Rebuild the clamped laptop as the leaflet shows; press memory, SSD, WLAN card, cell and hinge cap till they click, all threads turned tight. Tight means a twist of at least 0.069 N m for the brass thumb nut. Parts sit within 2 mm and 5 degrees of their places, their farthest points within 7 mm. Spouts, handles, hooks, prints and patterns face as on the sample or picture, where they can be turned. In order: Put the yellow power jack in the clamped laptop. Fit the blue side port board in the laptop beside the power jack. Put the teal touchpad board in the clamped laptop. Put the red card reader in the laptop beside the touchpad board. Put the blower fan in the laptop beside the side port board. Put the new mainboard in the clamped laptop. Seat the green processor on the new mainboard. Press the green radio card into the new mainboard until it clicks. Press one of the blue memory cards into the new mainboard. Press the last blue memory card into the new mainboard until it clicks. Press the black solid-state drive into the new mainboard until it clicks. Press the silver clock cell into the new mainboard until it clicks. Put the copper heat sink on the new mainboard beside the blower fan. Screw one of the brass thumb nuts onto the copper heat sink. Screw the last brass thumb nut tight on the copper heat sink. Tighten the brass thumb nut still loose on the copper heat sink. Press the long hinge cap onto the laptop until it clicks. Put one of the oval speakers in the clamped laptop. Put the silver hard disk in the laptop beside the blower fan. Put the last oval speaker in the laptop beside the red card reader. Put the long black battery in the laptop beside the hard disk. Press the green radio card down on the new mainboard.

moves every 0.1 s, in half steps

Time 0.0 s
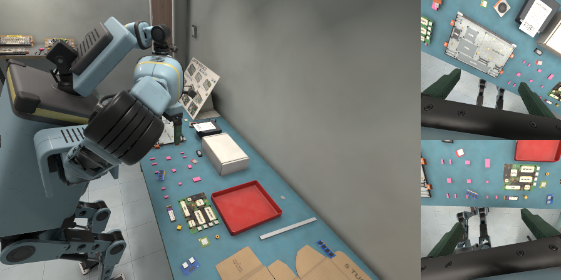C536 R473606400500600501563500422110e468552323 L450599505500600500563500422110e376564516

hold
R501500499
R509496497501502499500
R520492494504502499500
R530488490509504497500e496512479
R543484483510504496500e493514470
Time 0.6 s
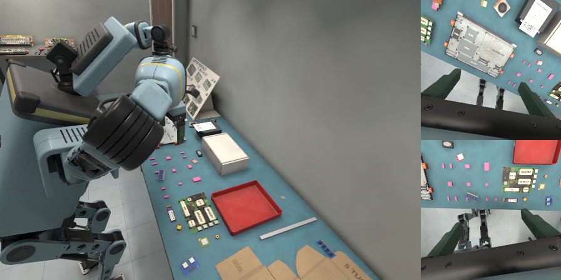C536 R476605399501600504562502421110e468553321 L450599505500600500563500422110e376564516

R554480478511506494500e493520465
R565478469514508494500e495528458
R575480459516508493500e495536452
R582482450517510492500e495544449
R588486441518510493500e496552450
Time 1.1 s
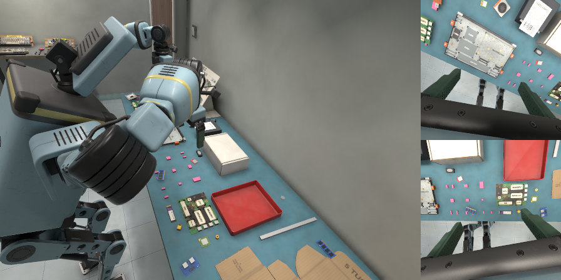C536 R495599390508598517556510418110e467562309 L450599505500600500563500422110e376564516

R591494433518510493500e499562450
R595506426516508493500e502568453
R594518421514508494500e506572460
R592534420514508497500e509578466
R591550424513504499500e514584475
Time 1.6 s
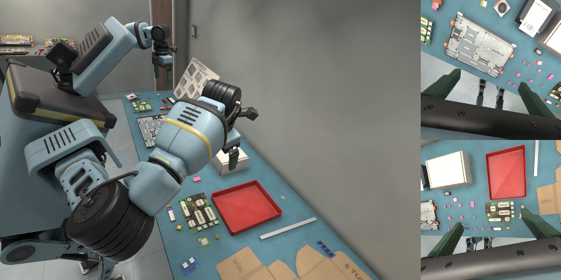C536 R519602370513594532550521416110e468581297 L450599505500600500563500422110e376564516

R585566433508502500500
R578580445504498501500
R574592461503494503500e531584509
R567598476500490503500e539582523
R559602495496486504500e542578534 Le500500500
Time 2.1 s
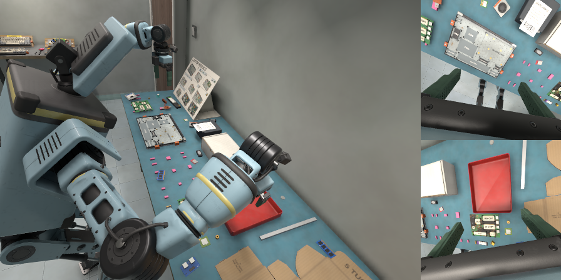C536 R540624358510592537553527420110e475604298 L450599504500600500563500422110e376564516

R552602510493484504500e545566543
R545590529491480503500e546554553
R538586538489476503500e546550561
R534574548484474501500e543538567
R531562551483474500500e542522568
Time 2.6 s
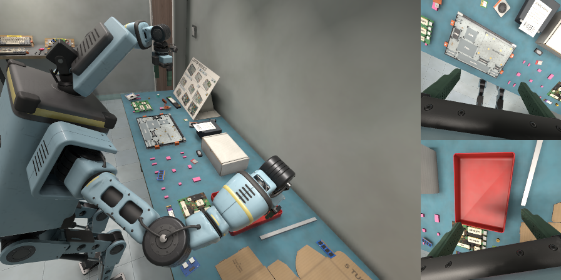C536 R551648365499595530567522430110e487618313 L450599504500600500563500422110e376564516

R527550553483474497500e536516565
R522538551483474497500e534508565
R519526548482474496500e531498562
R520514543482476496500e525494560
R517508537483480494500e521492552
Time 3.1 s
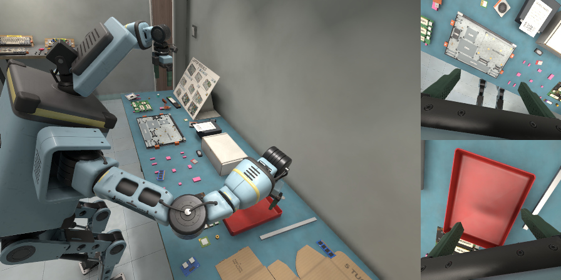C536 R558657379496599513583510445110e496620331 L450599505500600500563500422110e376564516

R515502533486482494500e517490545
R513500527487484496500e514490540
R510498521489488497500e510490533
R508496514490492496500
R506496509494496497500
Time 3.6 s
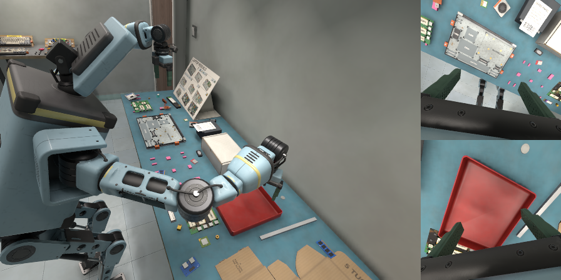C536 R561657385499600501590501456110e499617340 L450599505500600500563500422110e376564516

R501498504
R500500503500498500500
hold
R500500500
hold
L503506494500504500460
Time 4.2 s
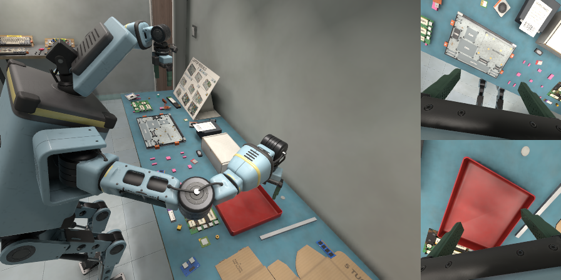C536 R561657386500600500590500457110e500617341 L450599505500600500563500422110e376564516

L509516486500514500460
L517534472500528500460
L527552454500546500460
L537572438500560500460
L544588425500572500462e552538485
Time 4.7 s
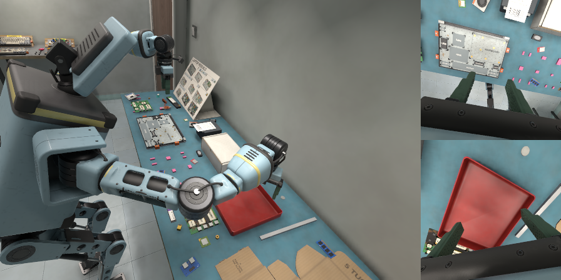C536 R561657386500600500590500457110e500617341 L456610495500600500535500406051e383569515

L547598420500578500500e555542479
L546598421499576499500e558548476
L544600423499574499500e558556474
L544602425500574497500e558558468
L543606427501574499500e558564462
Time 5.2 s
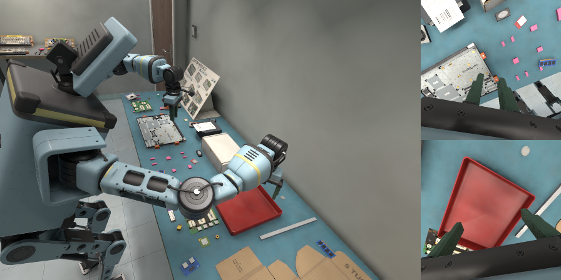C536 R561657386500600500590500457110e500617341 L468637474500600500465500406027e399583508

L541606428500570500500e555560454
L540602432500566500500
L536590442500558497500
L526568455500546497500
L517548469500530500500
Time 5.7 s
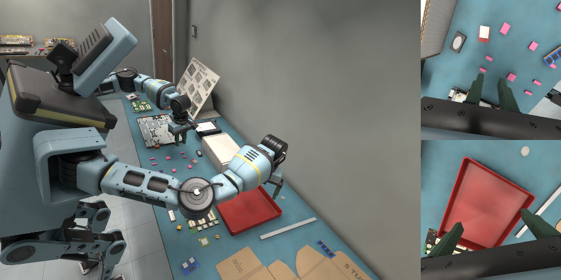C536 R561657386500600500590500457110e500617341 L478662457501600500420500440027e411599496

L510526485500516500500
hold
hold
hold
hold
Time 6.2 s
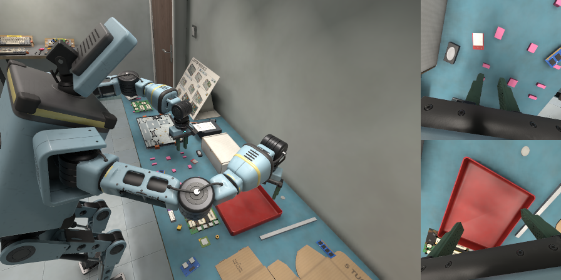C536 R561657386500600500590500457110e500617341 L479665455501600500416500446027e413601494

hold
B500500494
B500500484
B500500472
L500500497 B500500461
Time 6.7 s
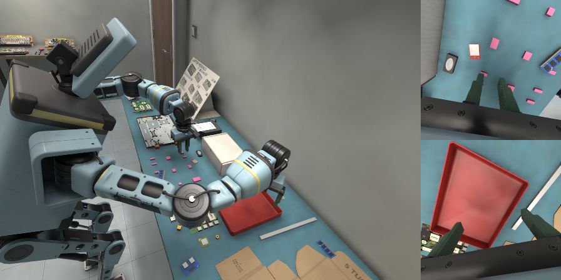C536 R560657374500600500588500452110e497617336 L483665449501600500413500451027e417601492

B499499450
B499499442
B499499434
B499500428
B499500424
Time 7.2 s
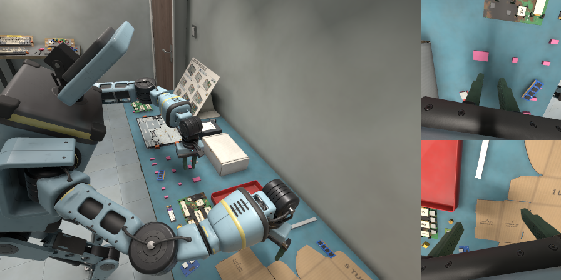C536 R549657328500600500574500433110e480617307 L491665419500600500404500472027e437601477

B500500422
B500499420
B499499421
B499499425
B499500430
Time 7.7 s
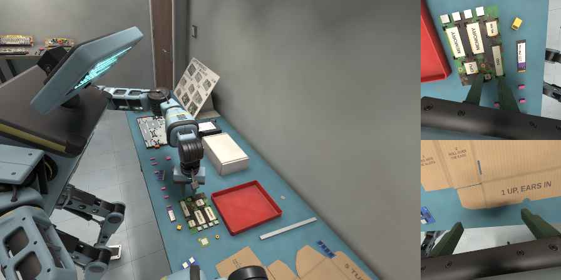C536 R522657277500600500552500414110e449617277 L492665380500600500400500501027e457601452

B499500436
B500499443
B500499453
B500500463
B500500474
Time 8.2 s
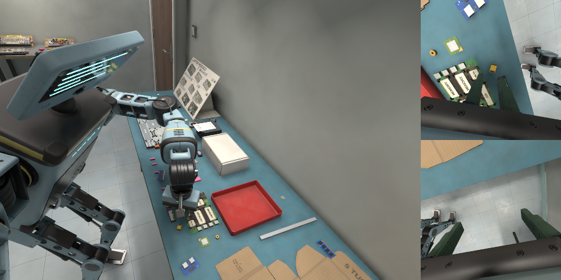C536 R498657250500600500535500406110e424617262 L487665357500600500402500519027e466601433

B500500485
hold
hold
hold
hold
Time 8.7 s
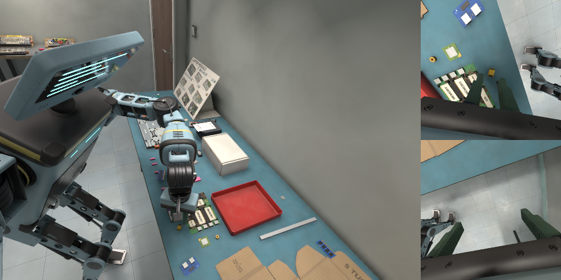C536 R495657249500600500534500406110e421617260 L487665355500600499402500521027e467601430

hold
L499510501
L500522503
L500540506500498500500
L499550507
L499546507501498501500
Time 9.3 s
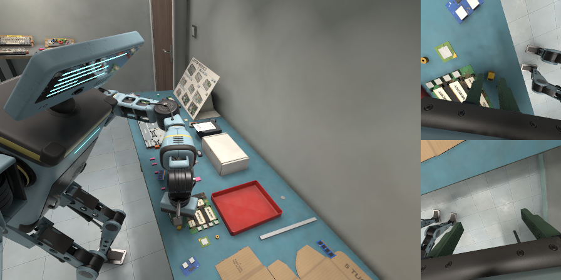C536 R495657248500600500534500406110e421617260 L487673356500600499402500520027e468605431

L500534503
L500522500
L499514501
hold
hold
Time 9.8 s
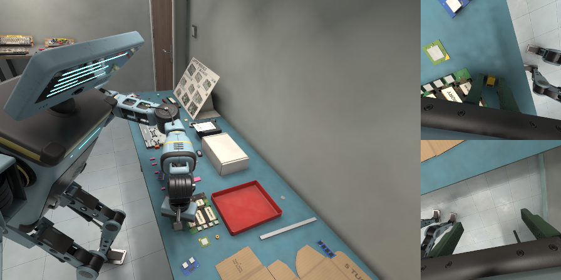C536 R495657248500600500534500406110e421617260 L487678357500600500402500520027e468609431

hold
L501500499501500499472
hold
L500500500500500500500
hold
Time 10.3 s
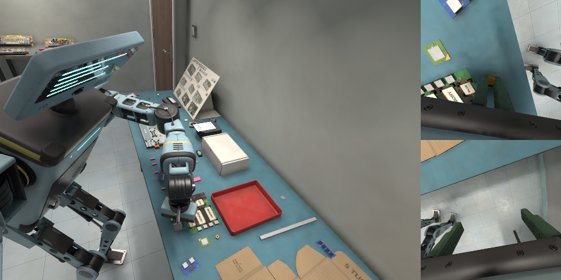C536 R495657248500600500534500406110e421617260 L487678357500600500402500520012e468609430

hold
hold
R500502500500490500460 L499496499
R500504500500480500460 L499488501
R499508501500462500460 L500476508e503480511
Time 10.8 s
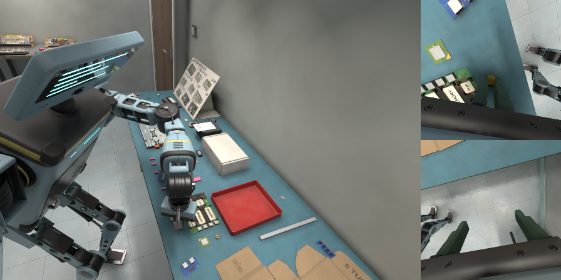C536 R495657248500600500543500410081e421617260 L486677357500600500402500520012e468608431

R497510500500446500465 L503468520500498500500e506472523
R497514500500432500500 L505460542500496500500e511470545
R497516500500420500500 L507454567500494500500e514466571
R497516503500414500500 L511456593500492500500e514462593
R496518501500416500500 L511464610501490501500
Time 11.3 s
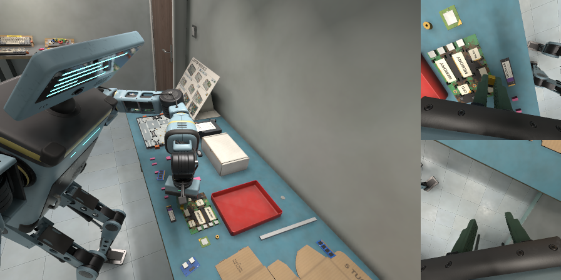C536 R495661249500600500591500459053e419618260 L488666374501600500401501514012e471599445

R496518501500416500500 L510470622500488503500
R497516500500416500500 L512470623500488503500e492480620
R499514501500424500500 L510474625501490501500e482476616
R499512501501436499500 L510476625503490500500
R497510500500456500500 L510480625501488501500
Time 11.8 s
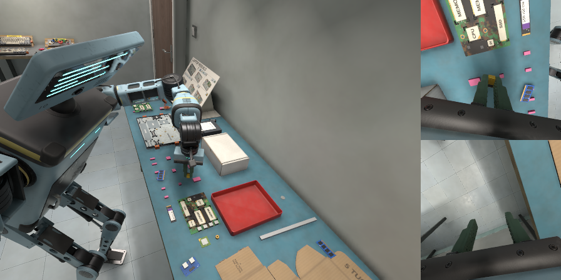C536 R494665249500600501597500525053e418619259 L491659407500600500400500504012e468594477

R497506500499472499500 L513480625500488500500
R500504500499486499500 L513482627500490500500e454496602
R500500500500496500500 L512486626501490501500e448492593
R500500500 L512488626501488501500
L512492626503488500500
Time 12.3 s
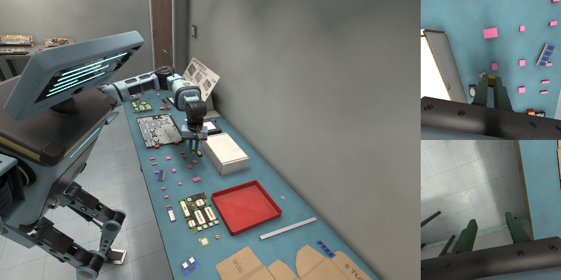C536 R494666249500600500594500534053e417620259 L495655441500600500400500493012e455593504

L512492626501490499500
L512494623500490500500e440508565
L509496609501490501500
L508498591501492501500
L507498564501494499500
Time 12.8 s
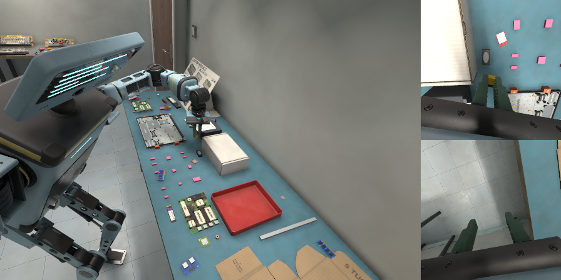C536 R494666249500600500594500533053e417620259 L497653470500600500401500485012e440597520

L504500541501496499500
L503500520
hold
hold
hold
B499501501
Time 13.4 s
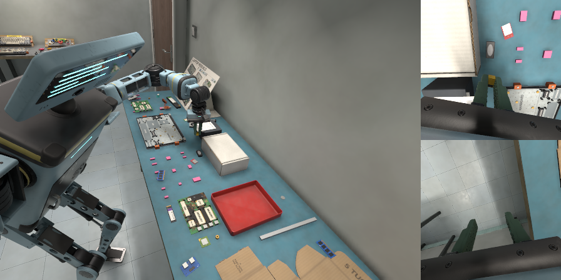C536 R494666249500600500594500533053e417620259 L498653474500600501401500484012e437598522

B496506505
B492512511
L499500504 B488518517
B484523521
B481528525
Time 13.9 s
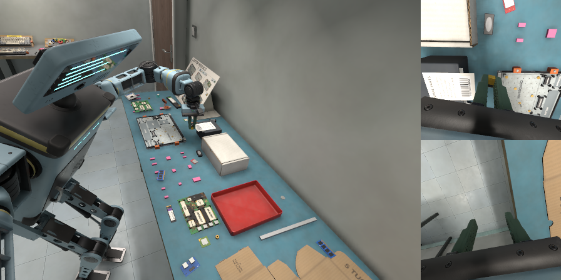C536 R497666265500600500592500538053e420620269 L488653490500600501402500479012e427598533

B479531528
B477534531
B476535532
B475535532
B476533531
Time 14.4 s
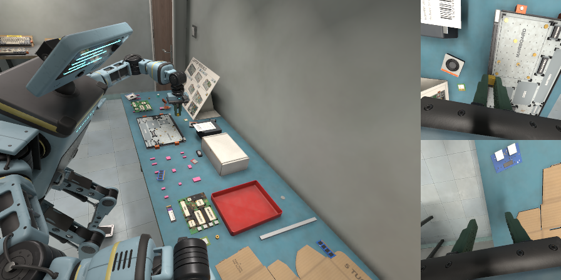C536 R499666301500600500587500549053e422620295 L465653523500600501405500467012e400598558

B478531529
B481529526
B484524522
B487519518
B490514513
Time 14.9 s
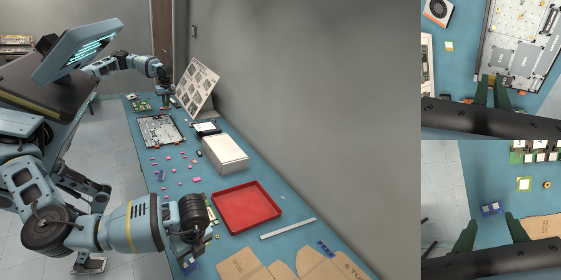C536 R499666327500600500583500556053e423620316 L445653545500600501409500459012e376598576

B495508507
hold
hold
hold
hold
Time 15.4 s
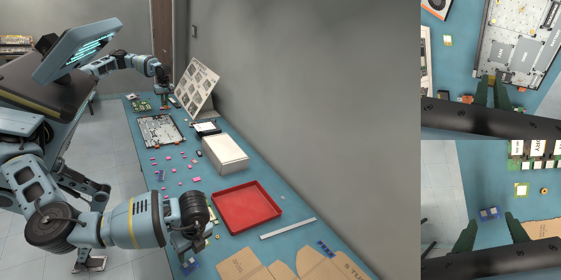C536 R499666329500600500582500557053e423620319 L444653547500600501409500459012e373598578

hold
hold
hold
L499508507
L497518517
L494534528
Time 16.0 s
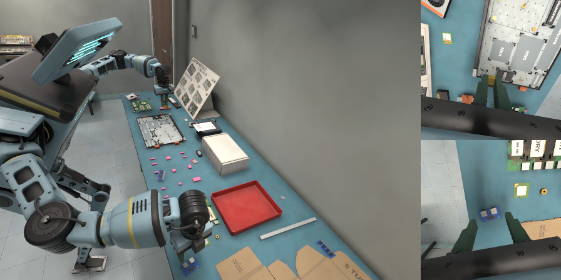C536 R499666329500600500582500557053e423620319 L443655549500600501409500459012e372598579

L494546537
L493550541
L493548541
L494538531
L497524520
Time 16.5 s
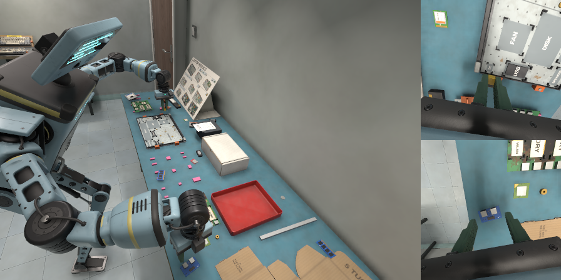C536 R499666329500600500582500557053e423620319 L442667558500600501409500459012e368603581

L499512510
L500504503
hold
hold
R499510499500498500500 L503506494
R497522497500496500500 L507514490
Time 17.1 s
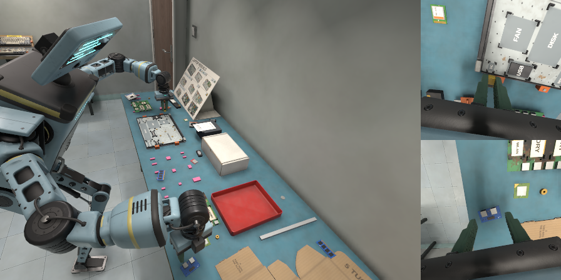C536 R499667329500600500582500557053e422620319 L442669559500600501409500459012e368604581

R497538494500494500500 L509522486499500499500
R497548494500494500500 L509528486
R497548494500494500500 L507526490
R499538496 L506520494e509498497
R499524499 L503514497
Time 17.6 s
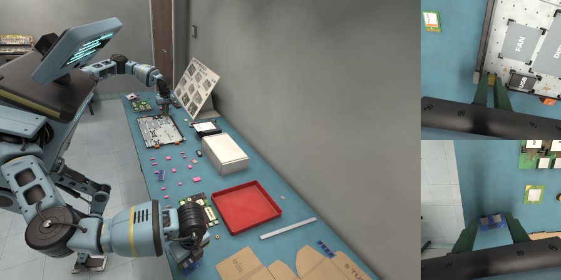C536 R498678328500600500579500561053e421624318 L444675556501600500409501459012e371605580

R500514500
L500504500
hold
R500500500500500500460
R500500500500500500460
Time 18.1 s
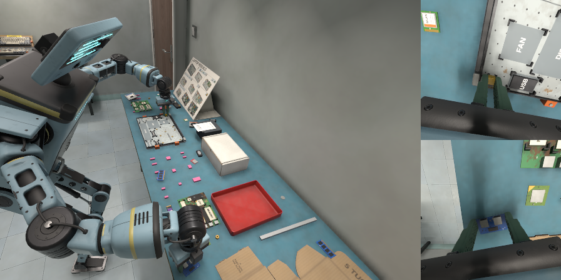C536 R498679328500600500579500561045e421625318 L444676556501600500409501459012e371605580

R500500500500500500460
R500500500500500500490
R500500500500500500490
R500500500500500500490
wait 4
L500502500
L500500500500500500510
hold
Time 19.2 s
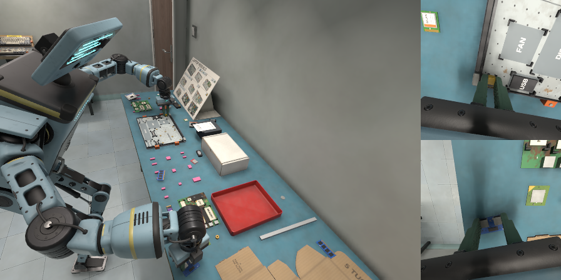C536 R498679328500600500579500561037e421625318 L444676556501600500409501459020e371605580

hold
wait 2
R500496500 L500496500
R500488503 L500490500
R497476508 L501478501500502500500
R493466521500502500500 L501468504500504500500
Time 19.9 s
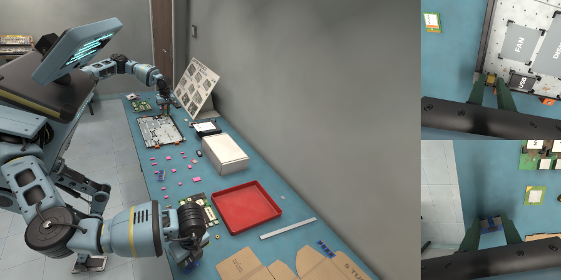C536 R498677329500600500579500561037e421624318 L444674556501600500409501459022e371605580

R484458544500504500500 L504462513500512500500
R475454569500506500500 L508462523500524500515
R465462593500508500500 L515470538499540501500
R460474610501510501500e501496501 L519482548499550501500
R457486619501510501500 L519496551500554500500
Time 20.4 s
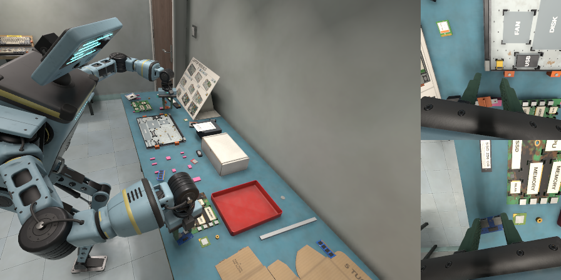C536 R490667348501600500583500556037e420623317 L447665564500600499401500486037e371603579

R455490623501510501500 L518504547500550500500
R452496626501512501500 L514508537500538500500
R454494624501512501500 L510506524500526500500
R455494623501510501500 Le503494500
R457494621500510500500e539508551
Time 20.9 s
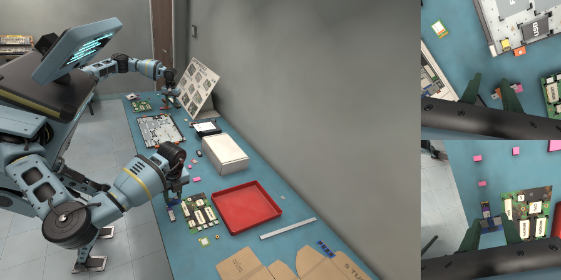C536 R478665381501600500588500547037e427626325 L450666572500600499401500516037e373604579

R455496623500512500500e542500557 L500500500
R455496623501512501500e543488561
R455496623501512501500e545486571
R455496623500512500500e545482579
R455498623500512500500e540490587
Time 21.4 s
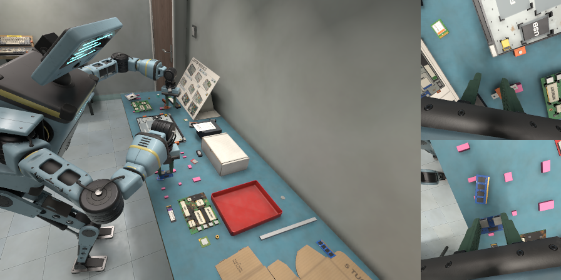C536 R466664414501600500593500538037e439624343 L450666572500600499401500516037e373603579

R457498621501512501500e535496595
R455500623501512501500e532482601
R454502621500510500500e525482602
R454502621501510499500e516494608
R455504623501512499500e508500616
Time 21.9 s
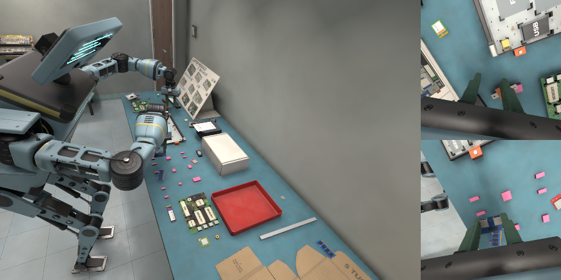C536 R453664447501600500596500528037e446621371 L450666572500600499401500516037e373603579

R457506621500512500500
R458506620500510500500
R461506609503508500500
R465504590503508500500
R476504563501506499500 L500500500
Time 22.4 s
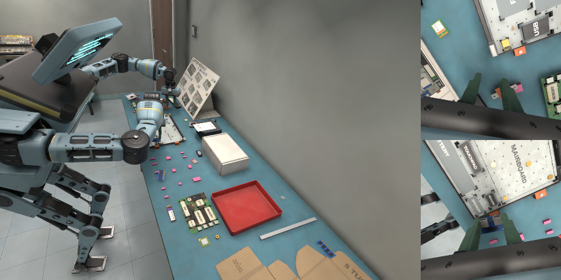C536 R442665477500600500598500519037e443621400 L450666572500600499401500516037e373603579

R486502540501504499500
R494500520
hold
hold
hold
B501501501
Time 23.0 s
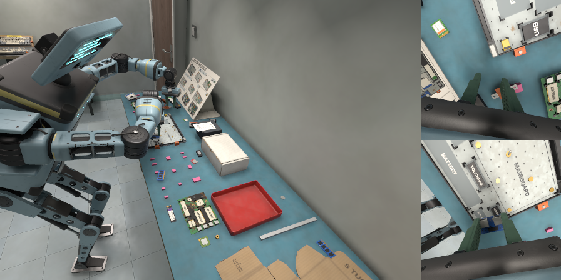C536 R440665482501600500599499517037e441621405 L450666572500600499401500516037e373603579

B502506505
B504512511
R500502503 B507519517
B509524522
B511529526
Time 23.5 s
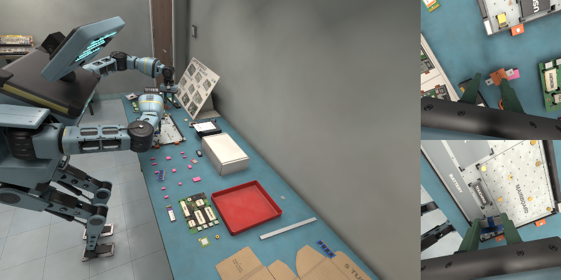C536 R440666494501600500598499521037e444621418 L445666585500600499401500511037e368603588

B512532530
B512535532
B512536532
B513535532
B512533531
